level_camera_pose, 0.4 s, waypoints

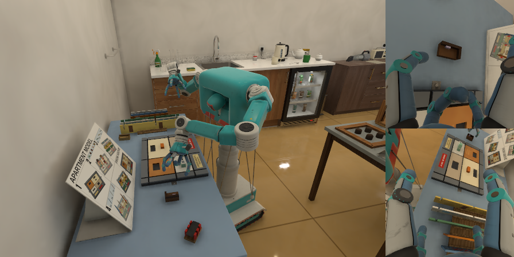R -132 437 1414, 11 61 -78, -95 30 9, 126, tips 0 -73 123, 72 0 123, 0 72 123, -72 0 123. L -93 592 747, -21 77 -61, -26 -64 -72, 72, tips 0 102 102, 51 0 123, 0 17 79, -51 0 123. Base. Camera 681, -1 46 89, 100 2 0
R467609604511561422405530509126t500500500i500500500m500500500r500500500 L477648437479577439474436428072t500500500i500500500m500500500r500500500 B500500500

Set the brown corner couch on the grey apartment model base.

L474650423503577436502436423072
